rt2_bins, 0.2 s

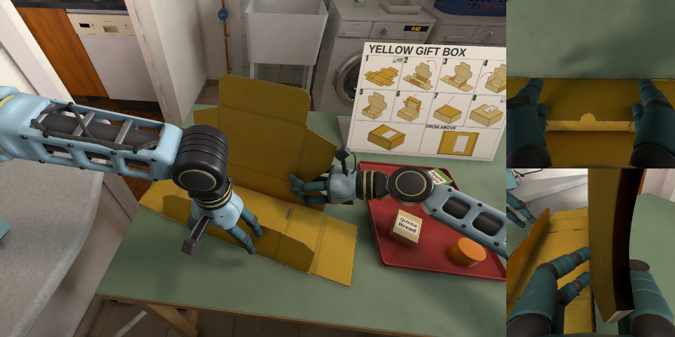R 477 -82 74, 31 88 -37, 93 -37 -9, 0, tips 19 -5 129, 19 7 130, -19 7 131, -19 -6 130. L 359 69 63, 9 -3 -100, 34 94 0, 112, tips 19 66 132, 19 -66 131, -19 -66 131, -19 66 131. Base. Head 2 47. Camera 130 2 492, 68 3 -73, 4 -100 0

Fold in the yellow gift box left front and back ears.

0 128 128 128 128 128 128 255 128 128 128 128 128 128 128 128 128 128 128 128 136 125 121 128 126 128 0 128 128 128 128 128 128 128 128 128 128 128 128 128 128 128 128 128
